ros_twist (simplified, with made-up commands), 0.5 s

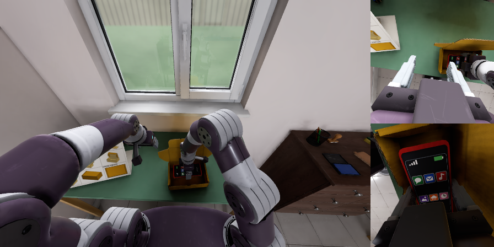R 352 -1 833, 0 0 -100, 99 12 0, 75. L 352 182 1067, 38 0 -93, 1 -100 1, 68. Base. Camera 22 3 1519, 72 2 -69, 3 -100 0

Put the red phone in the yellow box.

right_twist: {linear: {x: 0.002, y: -0.001, z: -0.131}, angular: {x: 0.00, y: 0.00, z: 0.00}}
right_gripper: {position: 0.072}
left_twist: {linear: {x: 0.001, y: 0.000, z: 0.000}, angular: {x: 0.00, y: 0.00, z: 0.00}}
left_gripper: {position: 0.068}
cmd_vel: {linear: {x: 0.000, y: 0.000}, angular: {z: 0.000}}
